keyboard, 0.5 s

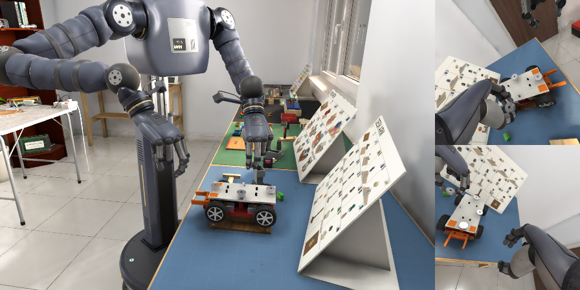R -111 274 624, 0 100 0, 86 0 -51, 36, tips 15 21 124, 24 72 125, 6 72 125, -10 40 66, -21 40 59. L 93 325 778, -2 100 1, -10 -1 100, 17, tips 15 -31 124, 24 -63 125, 6 -62 125, -10 -43 56, -22 -42 51. Base. Camera 1216, 0 33 94, 100 0 0

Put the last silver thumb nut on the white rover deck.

R> x1 L> a16 f20 s34 e1 x15
